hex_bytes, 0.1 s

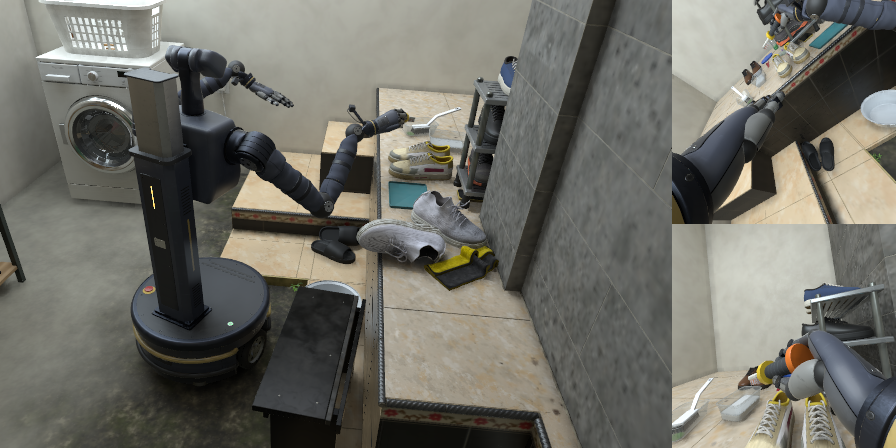R 294 672 1901, 61 31 73, 67 -70 -26, 11, tips 15 32 124, 24 64 126, 6 54 124, -10 43 56, -22 41 51. L -250 747 2097, 20 98 -3, -97 20 12, 30, tips 56 -104 74, 27 -144 97, 4 -153 102, -18 -145 97, -40 -123 85. Base. Camera 1564, 3 53 85, 100 -6 0

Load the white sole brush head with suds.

800800800800800800FFF800800800800800800800800800800800800800800800800800800800800800B0E8008008008008008008008008008008008008008008008108007FE
